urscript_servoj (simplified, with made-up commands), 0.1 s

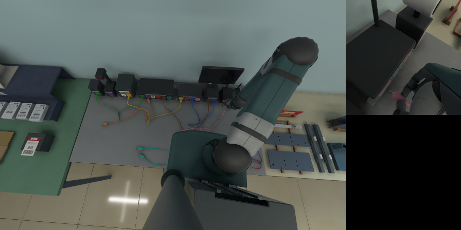R joints 23 58 121 -14 67, 457 -130 30, 21 52 -83, 13 -86 -50, 1, tips 18 34 106, 19 56 108, 6 45 63. Torso joints 778. Base. Head 9 69. Camera -5 181 903, 36 5 -93, 15 -99 0
servoj([0.4060, 1.0116, 2.1045, -0.2399, 1.1738])
rq_move(253)
set_thumb([0.018, 0.034, 0.106])
set_index([0.019, 0.056, 0.108])
set_middle([0.006, 0.045, 0.063])
set_torso([0.778])
set_base([0.000, 0.000, 0.0000])
set_head([0.1490, 1.2001])

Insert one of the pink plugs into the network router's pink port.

servoj([0.4031, 1.0131, 2.1036, -0.2481, 1.1722])
rq_move(255)
set_thumb([0.019, 0.040, 0.104])
set_index([0.020, 0.049, 0.103])
set_middle([0.006, 0.044, 0.063])
set_base([0.000, 0.000, 0.0003])
